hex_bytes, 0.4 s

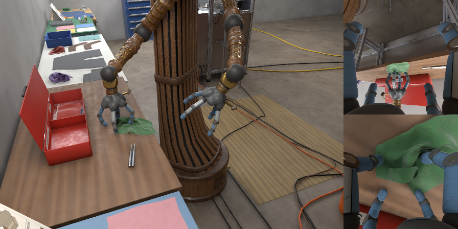R -321 730 1171, 0 100 0, 9 0 -100, 109, tips 0 -63 179, 68 0 178, 0 66 178, -62 0 179. L 108 655 1086, -57 82 7, 48 40 -78, 195, tips 0 109 179, 110 0 179, 0 -110 179, -110 0 179. Base. Camera 1599, -2 51 86, 100 3 0

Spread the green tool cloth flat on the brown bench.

7FF82D8017FA7FA7DB57E8007B37FF8458007FE8088517FB7BE800800800800800800800800000800800800800800800800800800800800800800800800
